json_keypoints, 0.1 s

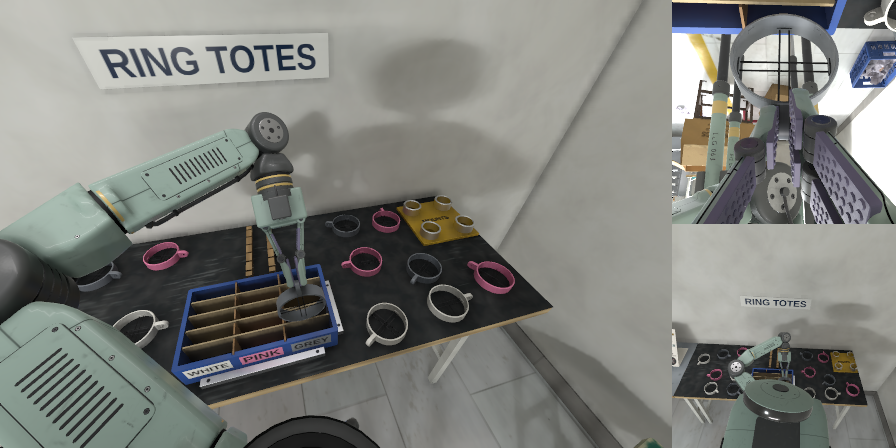R 530 -13 194, -67 -8 -74, 8 -100 3, 7. Base. Head -13 40. Camera 239 -19 549, 75 -17 -64, -22 -97 0
{"arm": {"points": [609.4, -3.5, 283.0, 528.5, 0.9, 193.5, 530.6, -26.2, 194.4]}, "base": [0.0, 0.0, 0.000], "head": [-0.226, 0.699]}

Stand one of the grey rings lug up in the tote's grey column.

{"arm": {"points": [607.9, -14.4, 278.2, 523.3, -10.5, 192.5, 524.0, -30.5, 193.3]}, "base": [0.1, 0.0, 0.000]}
